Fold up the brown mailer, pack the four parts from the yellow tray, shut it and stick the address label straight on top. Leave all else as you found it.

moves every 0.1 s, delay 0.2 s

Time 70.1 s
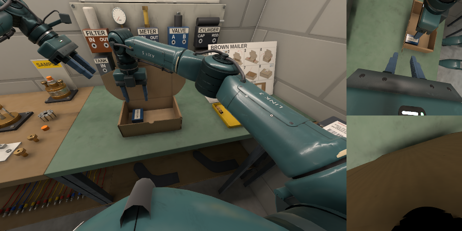C543 R462573350500600501600500508068e528531316 L421547354551585514521503402033e393523275 E487542

R570502506500537500500
R569502505500536500500
R570503505499535500500
R569503506499535500500
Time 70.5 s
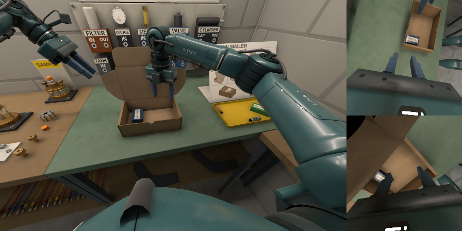C544 R490572352500600501590501457068e557533320 L421547354551585514521503402033e393523275 E487542

R570503506499535500500
R569502505500533500500
R569502505500533499500
R568503506500533499500
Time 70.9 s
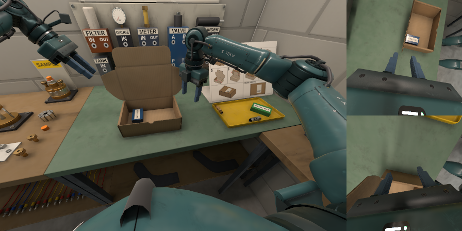C544 R520573355499600500556501417068e582535315 L421547354551585514521503402033e393523275 E487542

R569504506500533500500
R569504506500533500500
R568504505500533500500
R565506505500531499500
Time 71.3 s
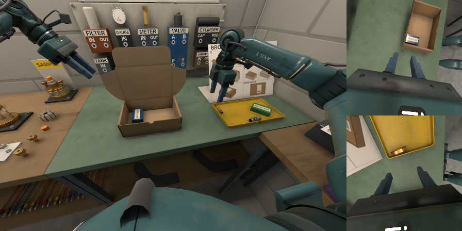C544 R549574358500600501511501401068e601537305 L421547354551585514521503402033e393523275 E487542

R558507505500523499500
R550507504500515500500
R546508504500512500500
R544509503500512500500e509500489
